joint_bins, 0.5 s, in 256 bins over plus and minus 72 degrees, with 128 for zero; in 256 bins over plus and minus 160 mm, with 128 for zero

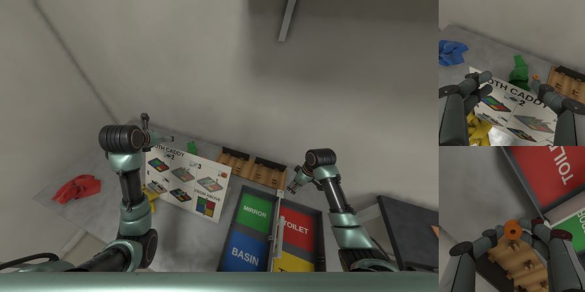R joints 7 26 102 27 -107 -122, 445 -361 898, 0 0 -100, -61 79 0, 20, tips 0 -19 145, 12 17 146, -12 19 147. L joints 16 0 132 0 -104 90, 545 238 1127, 69 0 -72, 0 -100 0, 59, tips 0 39 146, 12 -38 147, -12 -38 147. Torso joints 796. Base. Head 0 49. Camera 131 -1 1555, 66 0 -75, 0 -100 0

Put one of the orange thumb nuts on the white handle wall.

127 117 133 118 124 91 11 128 128 128 128 128 128 128 128 128 128 128 128 128 128 128 121 128 128 128 128 128 128 128 128 128 128 128 128 128 128 128
